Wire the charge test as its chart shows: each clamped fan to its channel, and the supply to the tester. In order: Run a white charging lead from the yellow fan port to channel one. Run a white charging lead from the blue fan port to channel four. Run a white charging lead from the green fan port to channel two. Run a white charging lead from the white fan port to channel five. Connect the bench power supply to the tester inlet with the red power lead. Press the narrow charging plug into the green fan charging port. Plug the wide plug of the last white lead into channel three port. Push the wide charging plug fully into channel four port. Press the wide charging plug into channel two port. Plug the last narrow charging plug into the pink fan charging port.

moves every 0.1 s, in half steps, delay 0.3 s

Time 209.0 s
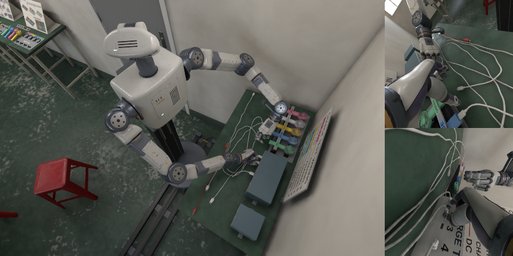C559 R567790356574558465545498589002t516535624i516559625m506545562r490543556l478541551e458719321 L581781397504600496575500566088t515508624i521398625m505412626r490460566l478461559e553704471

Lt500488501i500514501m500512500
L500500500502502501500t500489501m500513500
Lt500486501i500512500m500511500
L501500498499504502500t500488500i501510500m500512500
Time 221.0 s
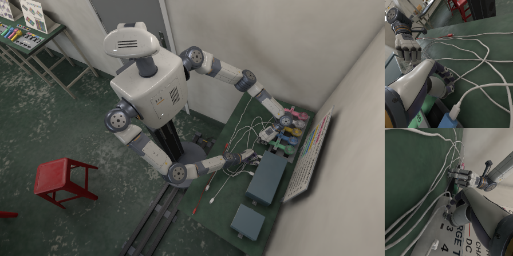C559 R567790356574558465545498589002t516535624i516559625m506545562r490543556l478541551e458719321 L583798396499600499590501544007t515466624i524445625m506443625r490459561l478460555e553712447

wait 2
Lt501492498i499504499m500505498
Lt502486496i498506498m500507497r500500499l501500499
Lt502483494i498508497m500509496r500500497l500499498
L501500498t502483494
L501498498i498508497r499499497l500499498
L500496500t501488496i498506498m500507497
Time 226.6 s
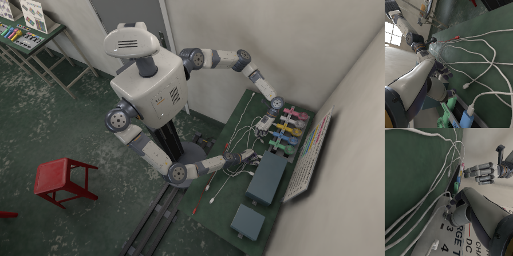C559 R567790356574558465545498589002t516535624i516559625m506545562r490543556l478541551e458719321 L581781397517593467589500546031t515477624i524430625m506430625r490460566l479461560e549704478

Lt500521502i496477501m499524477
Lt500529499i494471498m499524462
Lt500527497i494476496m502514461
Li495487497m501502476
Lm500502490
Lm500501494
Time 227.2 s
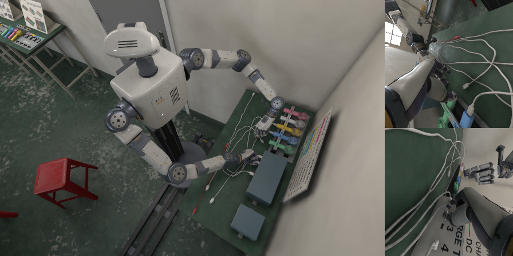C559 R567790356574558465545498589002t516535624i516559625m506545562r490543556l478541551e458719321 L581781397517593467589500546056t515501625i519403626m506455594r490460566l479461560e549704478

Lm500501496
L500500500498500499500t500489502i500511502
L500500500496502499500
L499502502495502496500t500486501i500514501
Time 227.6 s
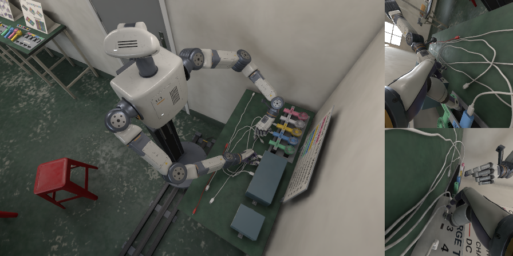C559 R567790356574558465545498589002t516535624i516559625m506545562r490543556l478541551e458719321 L581781397517593467589500546071t515512623i515394624m506456577r490460566l479461560e549704478

L499502502493500496500t500490500i500511500
L499502502489500495500t500491499i500510499
L501502503485502493500t500491500i500510500
L501502503484502491500t500490500i500512500
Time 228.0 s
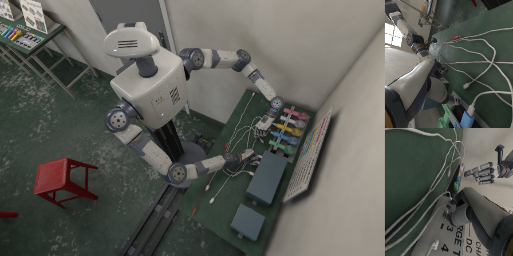C559 R567790356574558465545498589002t516535624i516559625m506545562r490543556l478541551e458719321 L581781397518592465589500545054t515501625i515407626m506456575r490460566l479461560e549704479

L501504504482502490500t500489500i500512500
L499506504480502490500t500491500i500512500
L501508504480502490500t500491500i500511500
L501508503480502490500t500491500i500505500
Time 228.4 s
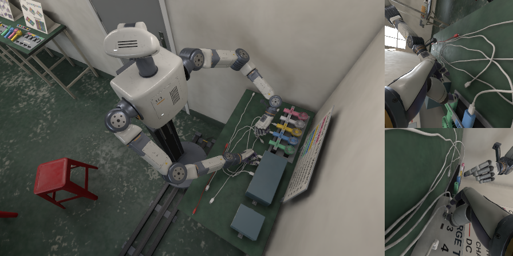C559 R567790356574558465545498589002t516535624i516559625m506545562r490543556l478541551e458719321 L582781397522587456589500545035t515489625i515421626m506456575r490460566l479461560e547704482

L501508503478502491500t500499500
L499510502478502491500t501495498i501508498m500500499r500500499l500500499
L499512502480502490500t500495500i499502500m501500500r499500500
L501514503482502490500t500494499i500504499m500500499r500500499
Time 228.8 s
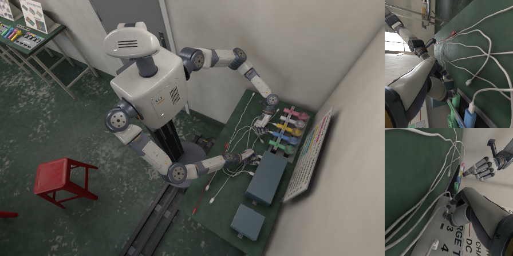C559 R567790356574558465545498589002t516535624i516559625m506545562r490543556l478541551e458719321 L582782398527579445590499544016t515477625i515434626m506456574r490460566l479461560e544706485

L501516503482502492500t501490498i501507498m500500497r500500498l500499498
L499516502483502493500t500499500i500501500m499500500r500500501l500500501
L500518500487502494500t500495499i500505499m500500499r500500499l500500499
L502518501491500495500t499504502i499494502m500500502r500500501l500500501
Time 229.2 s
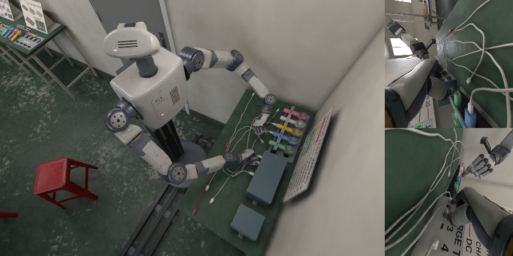C559 R567790356574558465545498589002t516535624i516559625m506545562r490543556l478541551e458719321 L582784398531568434591500542009t515472624i515437625m507456574r490460566l479461559e540710486

L500518500495500496500i499495501r500500501
L500520500496500499500
L500520500t500501500
L500520500
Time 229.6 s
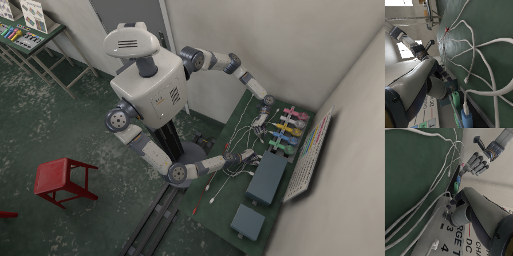C559 R567790356574558465545498589002t516535624i516559625m506545562r490543556l478541551e458719321 L583788398533560427591500541005t515469624i516440625m506456573r490460565l478461559e536715484

L500520500
L501522498
L500522500
L500522500
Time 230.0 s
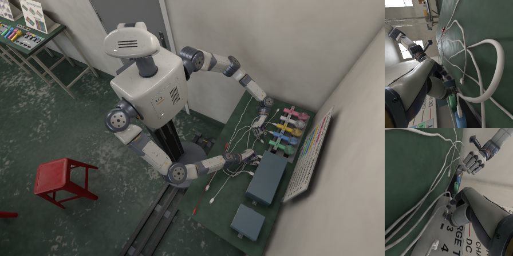C559 R567790356574558465545498589002t516535624i516559625m506545562r490543556l478541551e458719321 L582792398533558426591500541009t515471625i515437625m506456574r490460566l478461559e536718481

L500520500
L500518500
L500514500
L500512500
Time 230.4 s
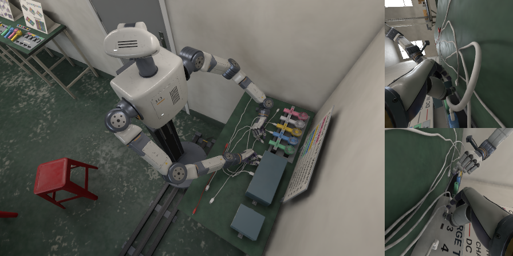C559 R567790356574558465545498589002t516535624i516559625m506545562r490543556l478541551e458719321 L582796398533558426591500541009t515471624i515436625m506456574r490460566l478461559e535719479

L500508500
L500506500
hold
hold
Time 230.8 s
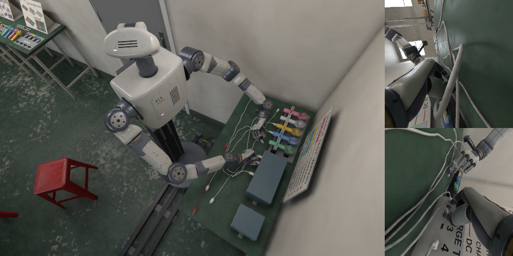C559 R567790356574558465545498589002t516535624i516559625m506545562r490543556l478541551e458719321 L583799398533558426591500541009t515471624i515436625m506456574r490460566l478461559e535721477

Lt501494500i501504500
hold
Li501505500
L502502501t500495500i500506500
Lt500495500i501506500
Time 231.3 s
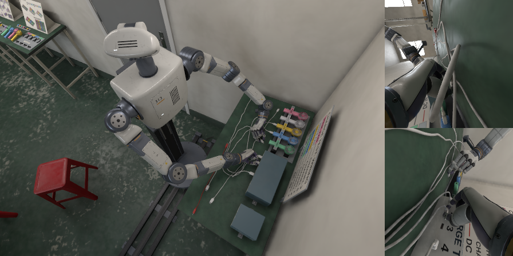C559 R567790356574558465545498589002t516535624i516559625m506545562r490543556l478541551e458719321 L582799398533558426591500541006t515469625i515437626m506456574r490460566l478461559e535721476

Lt500499500
Lt501493497i502510496m500500499r500500499
Lt502485494i503517493m500500497r500500497l501500498
Lt503479492i504522491
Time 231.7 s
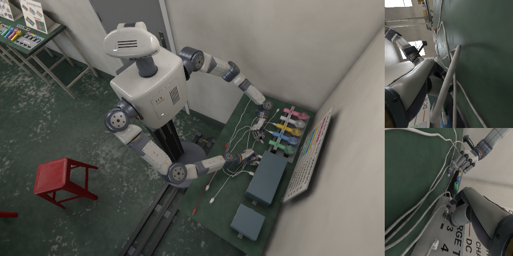C559 R567790356574558465545498589002t516535624i516559625m506545562r490543556l478541551e458719321 L582799398533558426591500541001t515464625i515439627m506456574r490460566l478461559e535721476

Lm500500497r500500497l501500497
Lt502481493m500500497r500500497
Lm500500497r500500497l501500498
Lm500500497r500500497l500500498
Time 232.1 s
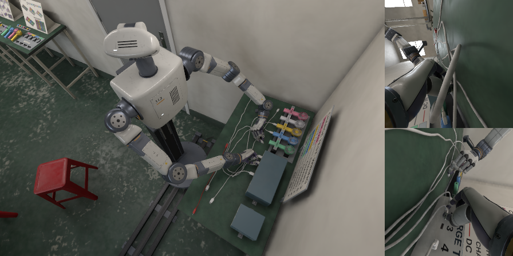C559 R567790356574558465545498589002t516535624i516559625m506545562r490543556l478541551e458719321 L582799397533558426591500541000t515463624i517441626m506456571r490460564l479461557e535721476

hold
Lt504482493m500500497r500499497l500500498
hold
L501500504t505482493m500500497r500499498l500499498
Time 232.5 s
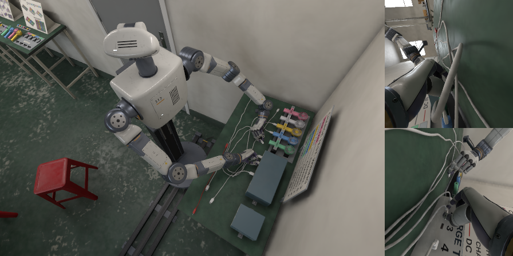C559 R567790356574558465545498589002t516535624i516559625m506545562r490543556l478541551e458719321 L582799397533558426591500541000t514463624i518441626m506456568r490460561l479460555e535721476

L501490504
L501472503m500499498r500499498
L505452497501498498500t504488496i500515494l500499499
L511444491t503493498i498510496m500499499r499499499
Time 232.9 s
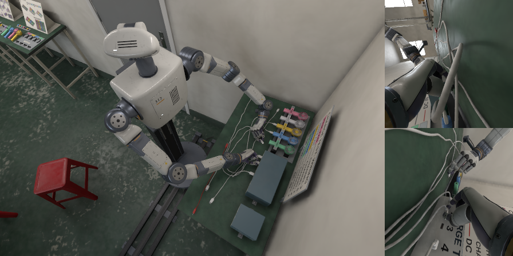C559 R567790356574558465545498589002t516535624i516559625m506545562r490543556l478541551e458719321 L582799397533558426591500541000t515462624i518441626m506456565r490459558l479460553e535721477

L519446485502496501500r499499499l500499499
L529456480502494501500t502491497i500509497r499498499
L536470478500494500500
L536484478500496500500
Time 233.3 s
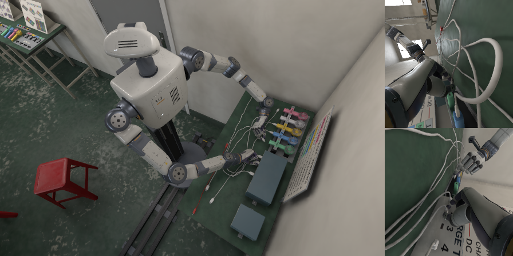C559 R567790356574558465545498589002t516535624i516559625m506545562r490543556l478541551e458719321 L584789397535559427591499542001t517464624i516441626m506455563r490458556l478459551e537715483

L529496482
L516502488
L506502495
hold
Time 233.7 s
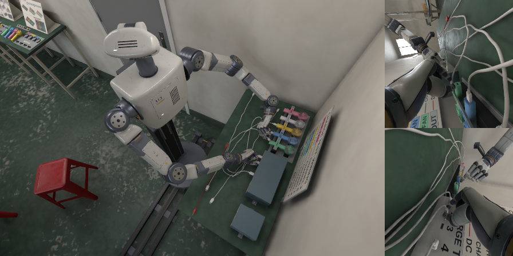C559 R567790356574558465545498589002t516535624i516559625m506545562r490543556l478541551e458719321 L591784393537559429589499545001t517464624i516441626m506455563r489457555l478458551e540715479

hold
hold
Lt500491497
hold
hold
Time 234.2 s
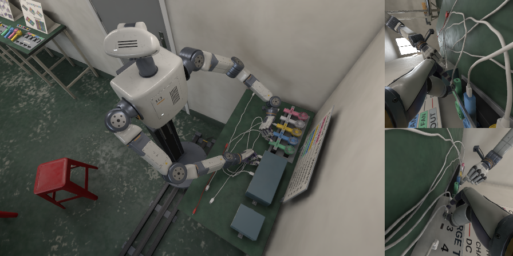C559 R567790356574558465545498589002t516535624i516559625m506545562r490543556l478541551e458719321 L592784392537559429589499545001t517464624i516441626m506455563r489457555l478458551e541715478

L503502497498504499500t499493498i501507498r500500501
L504502495498510499500t499495499i501506499m500500501r500501502l501501501
L502504494i501505499m500501503r500501503l501501502
L501504498m500501504r500501503l501501503
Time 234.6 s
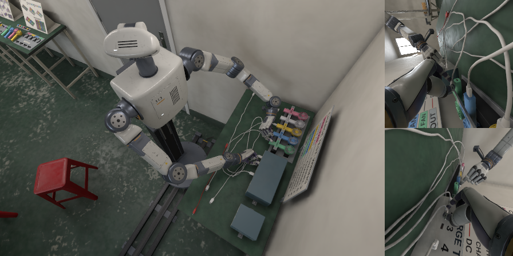C559 R567790356574558465545498589002t516535624i516559625m506545562r490543556l478541551e458719321 L592784392537559429589499545001t517464624i516441626m506455563r489457555l478458551e541715478

L500504500
L500504500m500500502
L500504500
L500504500
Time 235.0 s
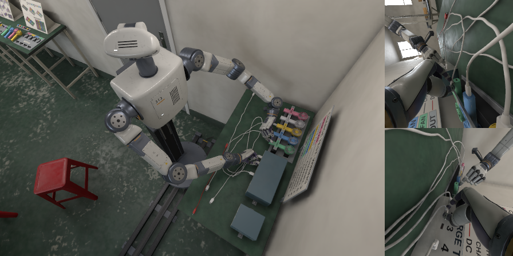C559 R567790356574558465545498589002t516535624i516559625m506545562r490543556l478541551e458719321 L593785391534559427591499541001t515465625i516441626m506456566r490458559l479459553e542716475

hold
L500502500
Lt501496498m500500501r500501501l500500501
L500502500t501496499
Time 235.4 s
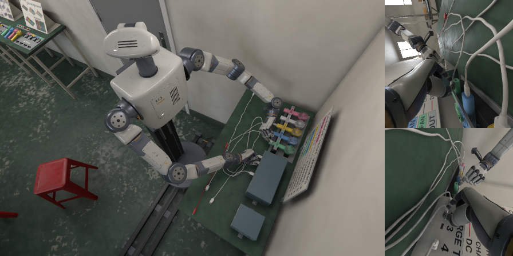C559 R567790356574558465545498589002t516535624i516559625m506545562r490543556l478541551e458719321 L593786391534559427591499542001t515465625i516441626m506456567r490458559l479459554e542716475

hold
Li500504498r500500501
Li500504499
hold
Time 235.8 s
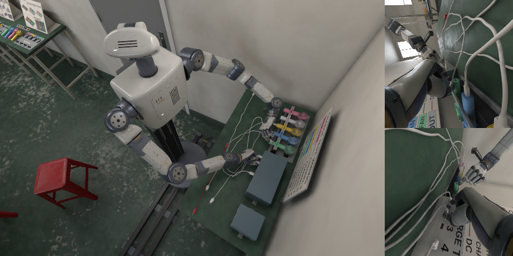C559 R567790356574558465545498589002t516535624i516559625m506545562r490543556l478541551e458719321 L593786391534559427591499542001t515465624i516441626m506456568r490459560l478460555e542716475

L500504500
hold
L499504502
L499504502
hold
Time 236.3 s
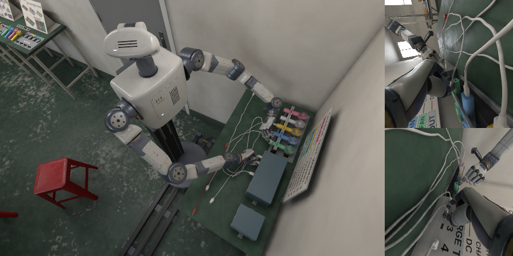C559 R567790356574558465545498589002t516535624i516559625m506545562r490543556l478541551e458719321 L593786391534559427591499542001t515465625i516441626m507456568r490459561l478459555e542716474

hold
hold
L497496501500498500500t502489497i502511497m500500501l501501501
L493492502500494500500t503481493i504519492m500501500r500500499l501500500
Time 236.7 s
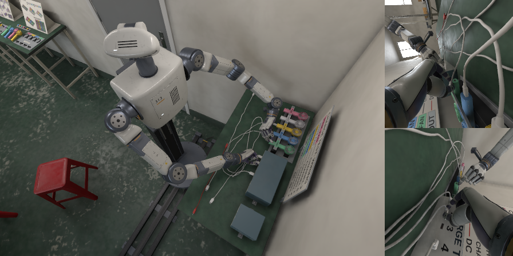C559 R567790356574558465545498589002t516535624i516559625m506545562r490543556l478541551e458719321 L593786391534559427591499542001t515465625i515440626m507456568r490459561l478459555e541716474

L489492503500488500500t503476491i504523490m500500498r500499498l500500498
L484494505498482499500t502484494i502516494m500500497r500499497l500499498
L479498506497478501500t502488496i499512496m500500497l500499498
L479500506499476502500t504488496i498512495m500500497r500499497l500499498
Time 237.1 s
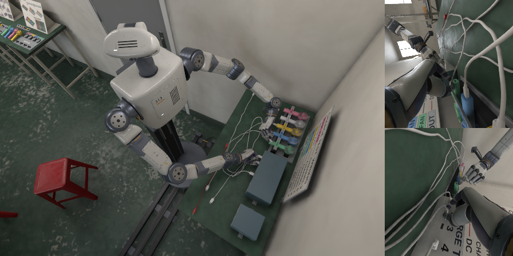C559 R567790356574558465545498589002t516535624i516559625m506545562r490543556l478541551e458719321 L592786392535559427590499543000t516464624i517441626m507456569r490459561l479460555e541716476

L481500507500476500500l500499498
L482502505500476500500m500499498
L482504505500476500500
L482504503500476500500
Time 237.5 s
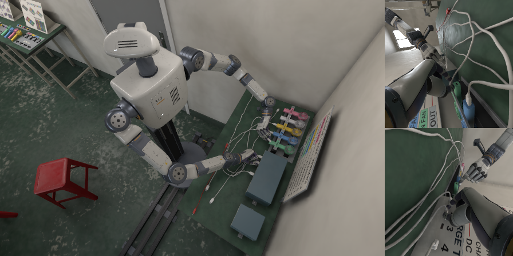C559 R567790356574558465545498589002t516535624i516559625m506545562r490543556l478541551e458719321 L589785393545559433583500556000t515464624i516441626m507456565r490458558l478459553e536715484

L484506503500476500500
L485508502501476503500
L487508500501476503500
L490508497500476500500
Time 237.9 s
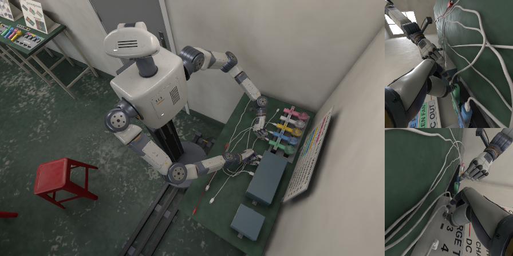C559 R567790356574558465545498589002t516535624i516559625m506545562r490543556l478541551e458719321 L586786394556559442572500569001t516464624i516441626m507455563r490457556l478458551e532714490

L495512496500478500500
L499512496500482500500
L503510497500488500500
L501506496500492500500
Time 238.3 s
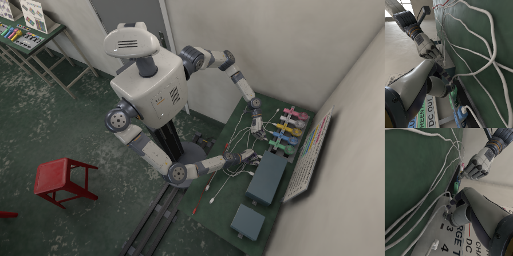C559 R567790356574558465545498589002t516535624i516559625m506545562r490543556l478541551e458719321 L583788395565560453558500581001t516464624i516441626m507455563r490457556l478458551e528715493

L501504496
L501502498500498500500
hold
hold
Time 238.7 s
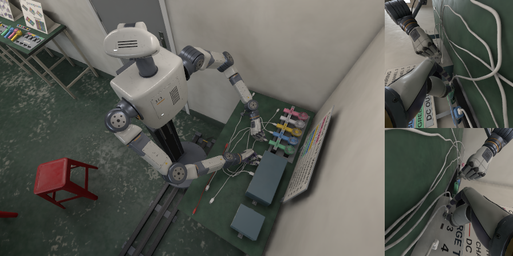C559 R567790356574558465545498589002t516535624i516559625m506545562r490543556l478541551e458719321 L584789394569560459551500586001t516464624i516441626m507455563r490457556l478458551e527716492

hold
L504500495501500503500t501486495i502513495
L508500494505500506500t501485495i502514495
L510498495
L509500497
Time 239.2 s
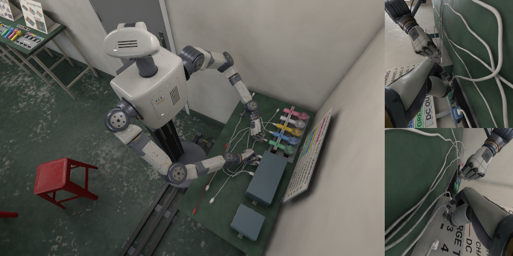C559 R567790356574558465545498589002t516535624i516559625m506545562r490543556l478541551e458719321 L584790394569560459551500586001t516464624i516441625m507455563r490457556l478458551e528716492

L505500497
L505500497
L505498497
L506500495
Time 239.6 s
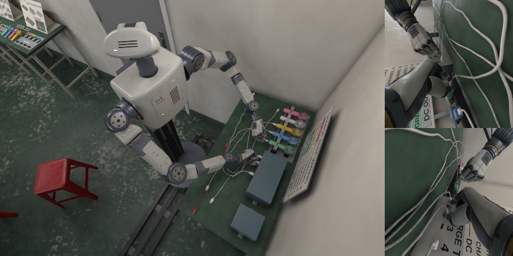C559 R567790356574558465545498589002t516535624i516559625m506545562r490543556l478541551e458719321 L585790393567563460551500586001t515464624i516441625m507455563r490457556l478458551e531714491

Lt502484494i503516494
Lt502481493i503519493
L505500497t502478491i503522491
Lt502476489i504524489
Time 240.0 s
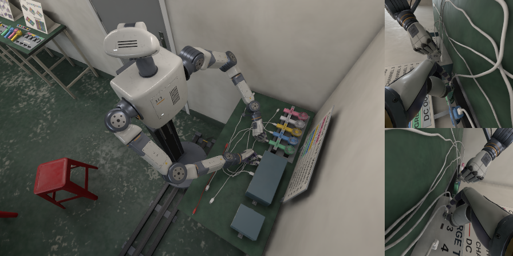C559 R567790356574558465545498589002t516535624i516559625m506545562r490543556l478541551e458719321 L586790393567563460551500586001t516464624i516441625m507455563r490457556l478458551e532714490

Lt503473488i501527487
L501500498t508477490
L505498497500500500500t514476490i500526487
Lt517471486i504527486
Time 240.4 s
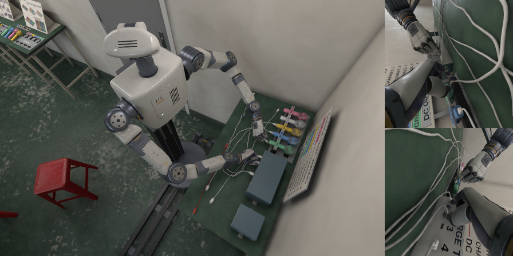C559 R567790357574558465545498589002t516535624i516559625m506545562r490543556l478541551e458719321 L586790392567563460551500586000t510460622i524444625m507455563r490457556l478458551e532714490

hold
Li505527487
L506500500t506469486
Lt500470486
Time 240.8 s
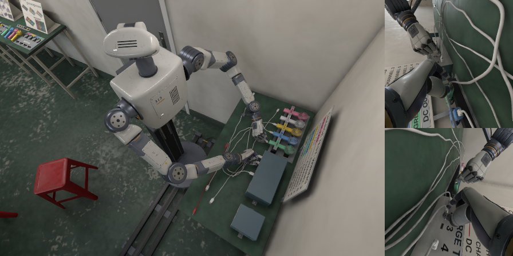C559 R567790356574558465545498589002t516535624i516559625m506545562r490543556l478541551e458719321 L586790392566563460551500586000t514464624i516443625m507455563r490457556l478458551e532714490

Lt496477490i505524489m500500499r500499499l500500499
Lt494487495i503517493
Lt493491497i502512496
L500500500t493491497
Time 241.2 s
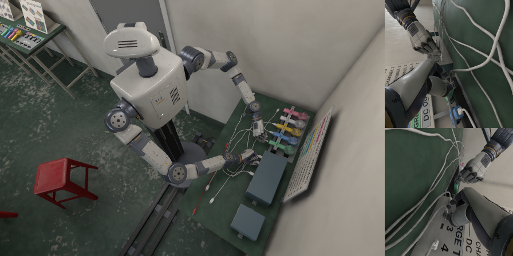C559 R567790357574558465545498589002t516535624i516559625m506545562r490543556l478541551e458719321 L587790392567563460551500586000t524461623i516441626m507455563r490457556l478458551e532714490

L497500501t495489496i502513495
L496500501t497487496i502514495
L493500502t499491497i501510497
L492500504t500492498i501508498m500500501
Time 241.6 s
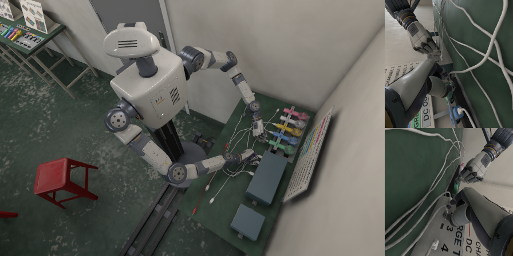C559 R567790357574558465545498589002t516535624i516559625m506545562r490543556l478541551e458719321 L586790392567563460551500586000t519464624i516441626m507455562r490456556l478458550e532714490

L492500504t501492498i501507498r500501501l501500501
L494500505t501493498
L495500503m500500501
Lr500500501
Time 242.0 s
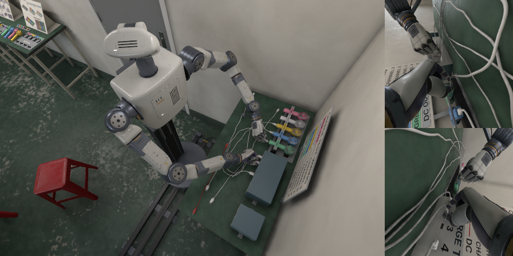C559 R567790357574558465545498589002t516535624i516559625m506545562r490543556l478541551e458719321 L585790393567563460551500586001t515464624i516441626m507455563r490456556l478458550e531714491

Lm500500501l500501501
hold
hold
L501502498493500489500i501507498m500500501
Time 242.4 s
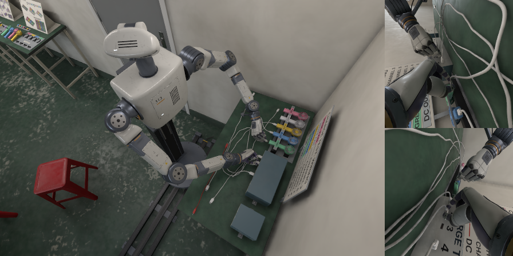C559 R567790356574558465545498589002t516535624i516559625m506545562r490543556l478541551e458719321 L584790393567563460551500586001t515464624i516441626m507455564r490457557l478458552e531714492

L498504499486498479500t501493498r500501501
L495508503483498474500m500500501l501500501
L499504504486498472500t501494498i501506498e400574477
L499504502491498482500m500500501
hold
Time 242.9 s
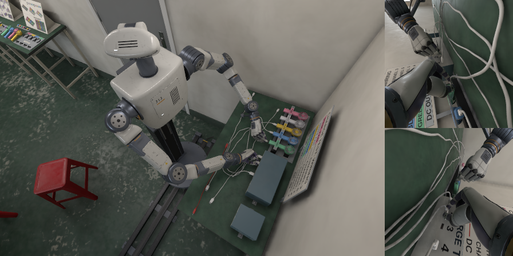C559 R567790356574558465545498589002t516535624i516559625m506545562r490543556l478541551e458719321 L584790393572554457551501586001t516464624i516441626m507455565r490458558l478459552e519723491

Lm500500501
hold
hold
L501498498
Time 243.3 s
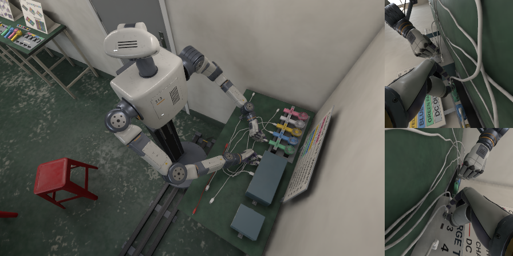C559 R567790356574558465545498589002t516535624i516559625m506545562r490543556l478541551e458719321 L584790394578544455550500587001t516465624i516441626m507455565r490458558l479459553e510729488

L501498496
L504498495
hold
L504500499
L503500499
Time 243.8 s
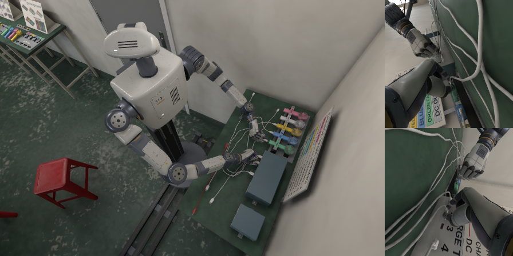C559 R567790356574558465545498589002t516535624i516559625m506545562r490543556l478541551e458719321 L585790393578544455550500587001t516465624i516441626m507455566r490458558l479459553e511729488

hold
hold
hold
L500498500
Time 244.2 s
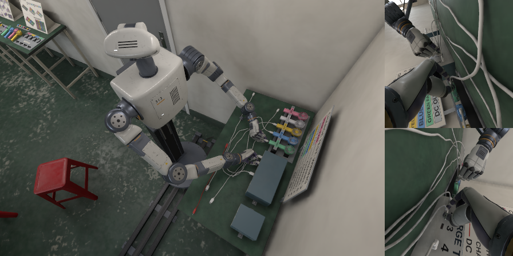C559 R567790356574558465545498589002t516535624i516559625m506545562r490543556l478541551e458719321 L585790393578544455550500587001t516465624i516441626m507455566r490458558l479459553e511729488

hold
L501498498
hold
hold
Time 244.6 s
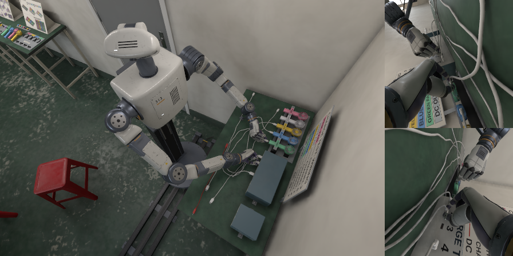C559 R567790356574558465545498589002t516535624i516559625m506545562r490543556l478541551e458719321 L585789393578544455550500587001t516465624i516441626m507455566r490458558l479459553e511729488

L503500499t499494498m500501501r500500501l500500501
hold
Rt503535482
hold
